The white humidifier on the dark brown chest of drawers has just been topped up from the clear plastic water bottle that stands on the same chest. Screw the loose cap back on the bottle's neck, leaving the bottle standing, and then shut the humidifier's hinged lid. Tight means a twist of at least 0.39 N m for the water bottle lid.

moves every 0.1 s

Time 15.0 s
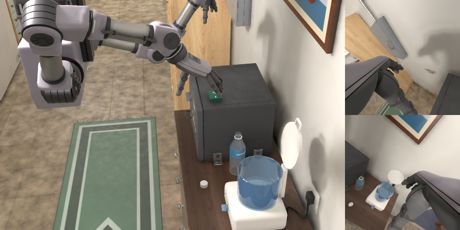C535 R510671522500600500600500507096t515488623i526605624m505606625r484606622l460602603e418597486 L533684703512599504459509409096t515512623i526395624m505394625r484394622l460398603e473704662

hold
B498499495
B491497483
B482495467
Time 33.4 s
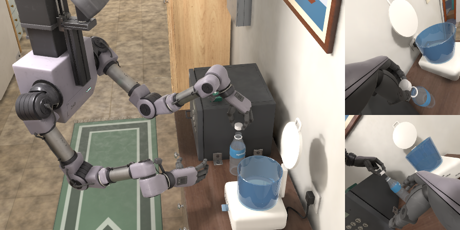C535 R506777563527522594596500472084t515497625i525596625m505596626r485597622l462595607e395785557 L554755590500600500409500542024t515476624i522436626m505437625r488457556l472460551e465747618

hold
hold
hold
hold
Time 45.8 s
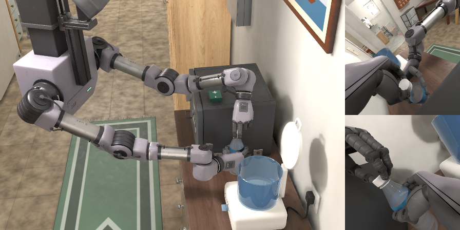C535 R553786592527523593596500472048t514512624i523574625m505576625r486578622l466575609e439752562 L552765590500600500519500598023t515474624i522435626m505438625r488457556l472460551e484727633

Ri499479494l495496500 Lt500501500i500499500m500499500
Ri499479494l495496500
Ri499479494l495496500
Rt505546485i499479494l495496500 Lt500501500i500499500m500500499
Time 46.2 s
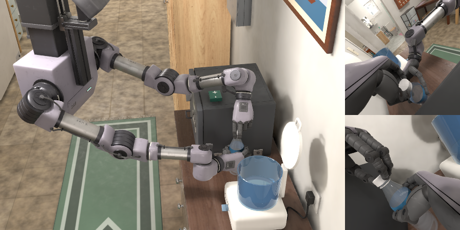C535 R553786592527523593596500472048t514512624i523574625m505576625r486578622l466575609e439752562 L552765590500600500519500598027t515476624i522433626m505436625r488457556l472460551e484727633

Ri499479494l494496500 Lt500503500i500498500m500498500
Ri499479494l494496500 Lt500506500i501493500m500492500r500501503l500501502
Rl494496500 Lt500506500i501491499m500488500r500502506l500501504
Ri499479494l494496500 Lt500503500i501494499m500489499r500503507l500501504
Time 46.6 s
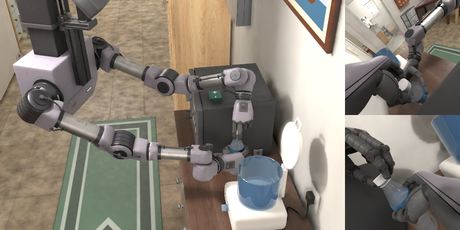C535 R553786591527523593596500472048t515512624i523575625m505576625r486578622l466575609e439752562 L552765590500600500519500598041t515482624i523425626m505426625r489459560l473461554e483728633

Ri499478494l494496500 Li500498500m500496500r500501506l500501505
Ri499478494l494496500 Lt500499500m500501500r500500504l500501504
Ri499478494l494496500 L500500500500499500500i500501500l500501504
Ri499478494l494496500 L499499500500491500500
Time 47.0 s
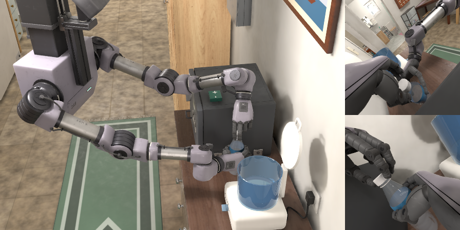C535 R553786592527523593596500472048t515513624i523575625m505576625r486578622l466574608e440752562 L552765590500600500517500599042t515481624i523425626m505425625r489460565l473462559e483728633

Ri499478494l493497500 L499499500500481500500r500500501
Ri499478494l493497500 L499501500500466500500
Ri499478494l493497500 L500501500500454500500
Ri499478494l493496500 L500501499500448500500
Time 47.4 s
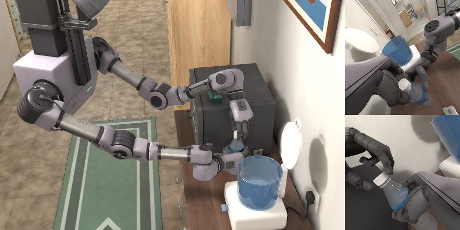C535 R553786592527523594596500472048t515513624i523575625m505576625r486578622l466575608e440752562 L552765590500600500464500593041t515481624i523425625m505425625r489460566l473462559e476744632

Ri499478494l493496500 L500500499500446500500
Ri499478494l493496500 L501500499500445499500
Ri499478494l493497500 L501500499501446499500
Ri499478494l493497500 L501500499501446500500
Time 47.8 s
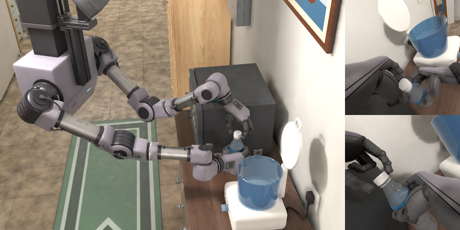C535 R553786592527523594596500472048t515513624i523575625m505576625r486578622l466574608e440752562 L552765590500600499413500549041t515481624i523425625m505425625r489460566l473462559e463753622

Ri499478494l493497500 L501500499501446500500
Ri499478494l493497500 L501500500501447500500
Ri499478494l493497501 L501499499501446500500
Ri499478494l492497501 L501500499501446500500
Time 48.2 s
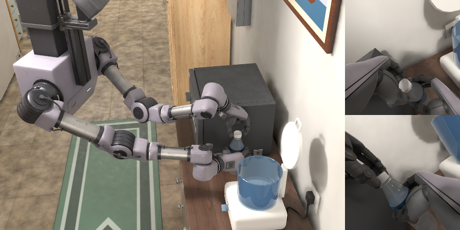C535 R553786592527523593596500472048t516513624i523575625m505576625r486578622l466575609e440752562 L553765590500600499407499463041t515481624i523425625m505425625r489460566l473462559e460748613

Ri499478494l492496500 L501500500502448500500
Ri499478494l492496500 L501499501502460500500
Ri499478494l492497500 L501498501501473499500
Ri499478494l492497500 L500500501500486500500
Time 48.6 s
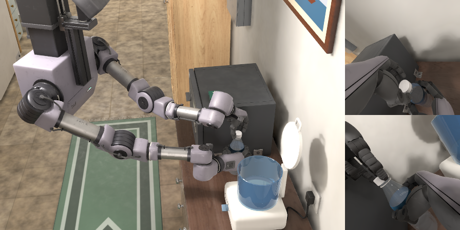C535 R553786592527523593596500472048t516513624i523575625m505576625r486578622l466575609e440752562 L553765590500600500437501422041t515481624i523425625m505425625r489460566l473462559e466733610

Ri499478494l492497500 L499501500500495500500
Ri499478494l492497500
Ri499478494l492497500 L500500500
Ri499478494l492496500
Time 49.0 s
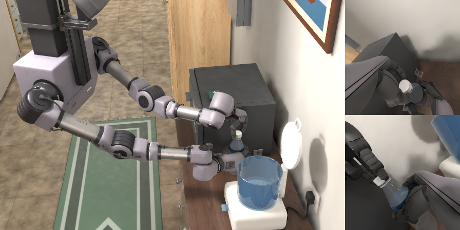C535 R553786592527523593596500472048t516513624i523575625m505576625r486578622l466575608e440752562 L553765591500600500439501421041t515481624i523425625m505425625r489460566l473462559e467732610

Ri499478494l492496500 L500500499
Ri499478494l492497500 L500501498t500499500i500502500m500501500
Ri499478494l491497500 Lt500495500i500505500m500505500
Ri499478494l491497500 Lt500492500i499508500m500508500
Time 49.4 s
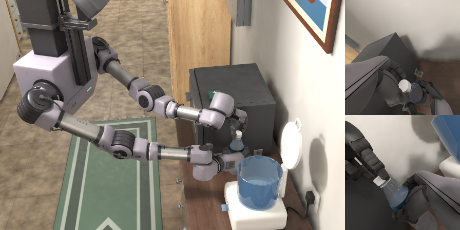C535 R553786592527523593596500472048t516513624i523575625m505576625r486578622l466575608e440752562 L553765590500600500439501421035t515479624i523429625m505428625r489460566l473462559e467731610

Ri499478494l491497500 Lt500489500i499510500m500510500
Ri499478494l491497500 Lt500497500i500505500m500504500
Ri499478494l491496500 Lt500503500i500501500m500505500
Ri499478494l491496500 L500500500t502480494i499510497m500508497r500500499l500500499
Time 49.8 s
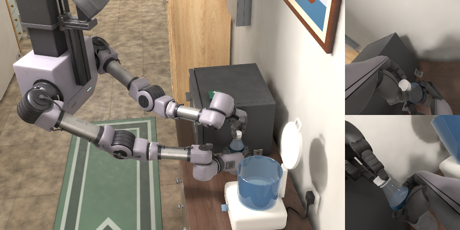C535 R553787592527523593596500472048t516513624i523575625m505576625r486578622l466575608e440752562 L553765590500600500439500421027t514477625i522434626m505435625r489460566l473462559e467731610

Ri499478494l491497501 Lt505459483i498520493m500517492r500500497l500500497
Ri499478494r500493499l491497501 L500500500500501500500t508447470i498527488m500523487
Ri499478494r500493499l491497500 L500500500500508500500t508450471r500500497l500500498
Rt503545485i499478494r500493499l491496500 L500501499500516500500t508450471i498528488m500525487r500500497l500500498
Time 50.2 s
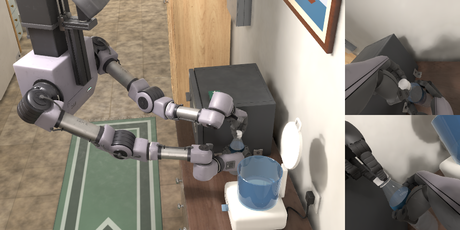C535 R553787592527523593596500472048t516513624i523575625m505576625r486578622l466575608e440752562 L553765590500600500433500426022t514472624i522435625m505435625r489460562l473462556e466733610

Ri499478494l491497500 L499501499500529500500l500500498
Ri499478494r500493499l491497500 L499501499500540500500t508451472r500500497l500500498
Ri499478494r500493499l490497500 L499502500500546500500t508454475i498526489m500523488l500499498
Ri499478494r500493499l490497500 L500502501500546500500t507457479i498524491m500521490r500499497l500499498
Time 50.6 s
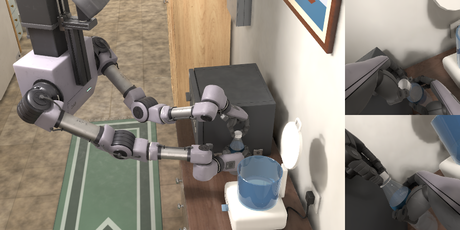C535 R553787592527523593596500472048t516513624i523575625m505577625r486578622l466575608e440752562 L553765589500600500406500467022t514472624i522435625m505435625r489460559l473462554e460746612

Ri499478494r500493499l490496500 L499502500500546500500t507460482i498522492m500519491l500499498
Ri499478494r500493499l490496500 L499502500500547501500t506462483i498521492m500518491r500499498l500499498
Ri499478494r500493499l490497500 L499503500500546501500t506464484i498520492m500517492r500499498
Ri499478494r500493499l490497500 L499503500500545500500t505465486i498520493l500499499
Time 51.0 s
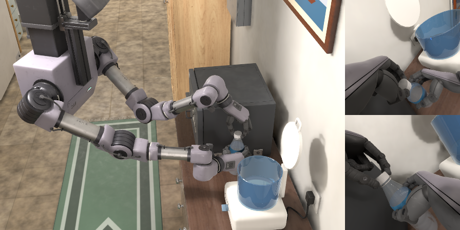C535 R553786591527523593596500472048t516513624i523575625m505576625r486578622l466575608e440752562 L553765589500600500409500541022t515472624i522435625m505435625r488458556l472461551e461752619

Ri499478494r500493499l490497500 L499502500500539500500t505464485r500499499
Ri499478494r500493499l490497501 L499502500500532501500t505460481i498523491m500519490
Ri499478494r500493499l490496501 L499503500500528501500r500499500
Ri499478494r500493499l490496500 L499503500500527501500t505457479i498525490m500521490
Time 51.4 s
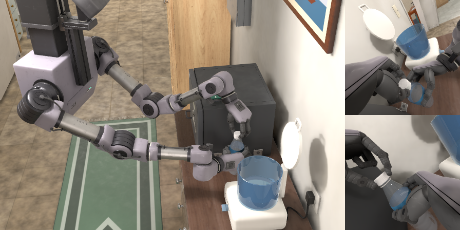C535 R553786591527523593596500472048t516513624i523575625m505576625r486578622l466575608e439752562 L552766589501600500433500575022t516472624i522435625m505435625r488457556l472460551e467751626

Ri499479494r500493499l490496500 L498503501500527501500t505454476i498527489m500522489
Ri499479494r500493499l490497500 L498503501500527501500t505453475
Ri499479495r500494499l489497500 L499503501499527501500t504454475
Ri500480495r500494499l489497500 L498503500500525501500t502455476
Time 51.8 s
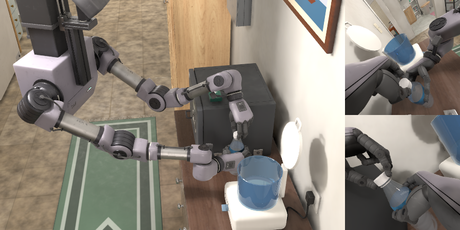C535 R553786591528523593596500471047t516513624i523574625m505576625r486578621l466575608e439752563 L552765589501600500466500594021t520471624i522434626m505436625r488457556l472460551e474746631

Ri500480495r500494499l489497500 L498503501500517501500t500456477
Ri500479495r500494499l489496500 Lt498458479m500520490
Ri500480495r500494499l489496500 Lt497459479i498527489m500519490
Ri500480495r500494499l489496500 Lt497460481i498526490m500518491
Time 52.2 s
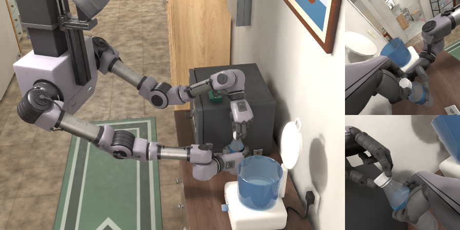C535 R553786592528523593596499471047t515513624i523574625m505576625r486578621l466575608e439753563 L552766590501600499480501598021t520471624i522434626m505437625r488457556l472460551e476743632

Ri500480495r500494499l489496501 L498503500501502501500t496461482i498525490
Ri500480495r500494499l489496501 L498503501501508501500
Ri500480495r500494499l489496500 L498503501501514501500t495462482
Ri500480495r500494499l489496500 L498503501500511501500
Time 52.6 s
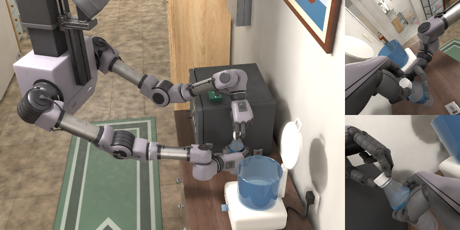C535 R554787592528523593596499471045t515514624i523573625m505576625r486578621l466576608e439753563 L552765589501600499491501600022t520471624i522433626m505436625r488457556l472460551e478741633

Ri500480495r500494499l489496500
Rt503541486i500482495m500488496r500493499l490493500 Lt497461481m500520490
Rt502541487i500482496r500493499l490492500
Ri500482496r500493499l490492501 L499503503502502502500
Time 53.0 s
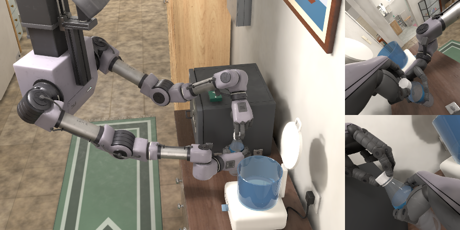C535 R554787592528524593596499471042t515516624i523572624m505575625r486578621l466577607e439753563 L552766589501600498492502600022t517471624i522433626m505435625r488457556l472460551e478740633

Ri500482496r500493499l490492501 L499503503502508501500
Ri500482496r500493499l490492501 L499503503501513501500
Ri500482496r500493499l489493500 L498503503501511501500t496461481i498527489
Ri500483495r500493499l489493500
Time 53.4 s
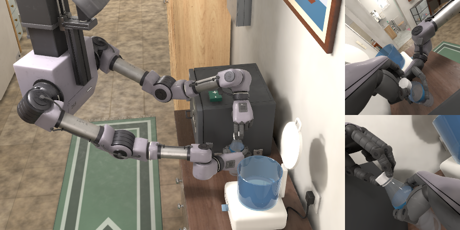C535 R554787592528524593596499471041t515516623i523571625m505574624r486578621l466577608e439753563 L552766589501600499505501600022t517471624i522433626m505435625r488457556l472460551e480736633

Ri500483495r500493499l489493500
Ri500483495r500493499l489492500
Ri500484496r500493499l489492501
Ri500484496r500493499l489492501 L498503503502504501500
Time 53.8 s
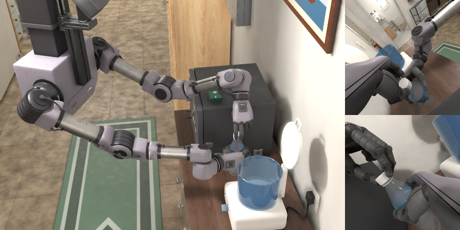C535 R554787592529524593596499471041t515516623i523571625m505574624r486578621l466577608e439753564 L552766589501600498505501600022t517471624i522433626m505435625r488457556l472460551e480736633

Ri500484496r500493499l489492501 L498503503502507501500
Ri500484495r500493499l489492500
Ri500484495r500493499l489492500
Ri500484496r500493499l489492500 L498503503
